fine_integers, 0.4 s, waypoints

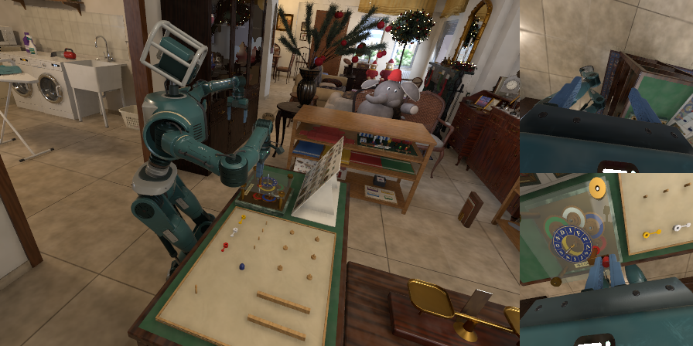R 400 -154 166, 1 0 -100, -38 -92 0, 12. L 299 360 240, 0 0 -100, 92 -38 0, 86. Base. Camera 281 -1164 714, 10 88 -47, 99 -7 9
40018,-15365,16588,-30804,6117,-89,1237,29863,36034,24018,26076,17474,-69,8600,0,0,0

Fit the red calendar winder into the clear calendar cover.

39992,-15317,15758,-30802,6116,-80,0,29865,36040,24017,26076,17473,-67,8600,0,0,0
